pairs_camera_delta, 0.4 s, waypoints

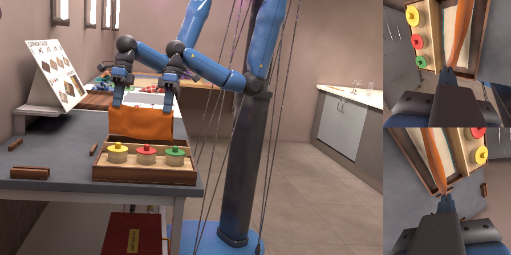R -271 -87 1206, -13 99 -11, -7 -12 -99, 2. L -87 -64 1190, -13 98 -12, 7 13 99, 2. Base. Camera 1286, 10 -96 -26

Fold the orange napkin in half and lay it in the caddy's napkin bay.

R: position x=+22 y=+28 z=-65 rotation rx=+0.0 ry=-9.2 rz=-2.3 grip=+1 | L: position x=+23 y=+20 z=-37 rotation rx=+0.5 ry=-9.2 rz=-2.6 grip=+1 | base forward=+0 left=+0 turn_left=+0.1
